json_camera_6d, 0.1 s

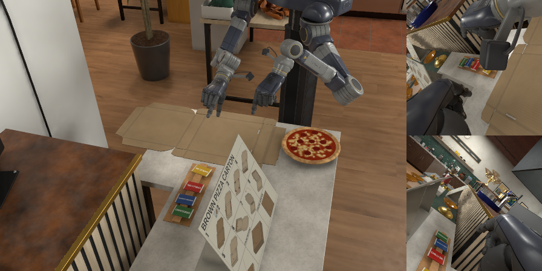R 39 -80 1553, -20 97 15, -35 7 -93, 72, tips 15 -12 123, 15 106 124, 6 44 74, -10 40 66, -21 39 60. L 237 -116 1582, 5 78 62, 78 -42 47, 72, tips 15 12 123, 15 -106 124, 6 -44 74, -10 -41 66, -21 -39 60. Base. Camera 1121, -5 -78 -62
{"right": {"position": [0.039, -0.080, 1.553], "rotation": [0.914, 0.245, -0.323, -0.350, 0.075, -0.934], "gripper": 0.072, "thumb": [0.015, -0.012, 0.123], "index": [0.015, 0.106, 0.124], "middle": [0.006, 0.044, 0.074], "ring": [-0.010, 0.040, 0.066], "little": [-0.021, 0.039, 0.060]}, "left": {"position": [0.237, -0.116, 1.582], "rotation": [-0.628, -0.457, 0.631, 0.777, -0.423, 0.467], "gripper": 0.072, "thumb": [0.015, 0.012, 0.123], "index": [0.015, -0.106, 0.124], "middle": [0.006, -0.044, 0.074], "ring": [-0.010, -0.041, 0.066], "little": [-0.021, -0.039, 0.060]}, "base": [0.000, 0.000, 0.000]}

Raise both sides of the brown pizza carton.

{"right": {"position": [0.021, -0.049, 1.573], "rotation": [0.915, 0.275, -0.295, -0.336, 0.117, -0.934], "gripper": 0.072, "thumb": [0.015, -0.012, 0.123], "index": [0.016, 0.106, 0.124], "middle": [0.006, 0.044, 0.074], "ring": [-0.010, 0.040, 0.066], "little": [-0.021, 0.039, 0.060]}, "left": {"position": [0.237, -0.116, 1.582], "rotation": [-0.627, -0.457, 0.631, 0.777, -0.423, 0.466], "gripper": 0.072, "thumb": [0.015, 0.012, 0.123], "index": [0.016, -0.106, 0.124], "middle": [0.006, -0.044, 0.074], "ring": [-0.010, -0.041, 0.066], "little": [-0.021, -0.039, 0.060]}, "base": [0.000, 0.000, 0.000]}
